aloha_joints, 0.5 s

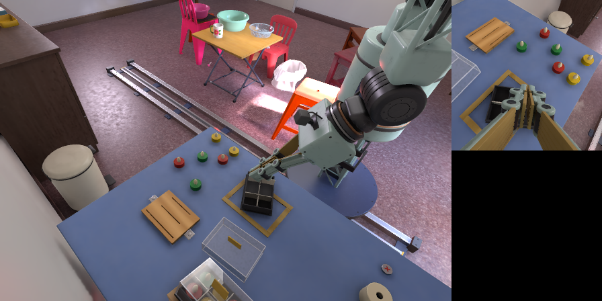R joints -8 51 132 62 -36 5, 681 -91 74, 31 -48 -82, -85 -53 0, 0. Torso joints 156. Camera 1066 104 588, -54 -44 -72, -68 73 6
[-0.132, 0.882, 2.308, 1.080, -0.632, 0.079, 0.00, 0.156]

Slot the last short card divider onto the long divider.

[-0.130, 0.912, 2.301, 1.051, -0.643, 0.113, 0.00, 0.156]
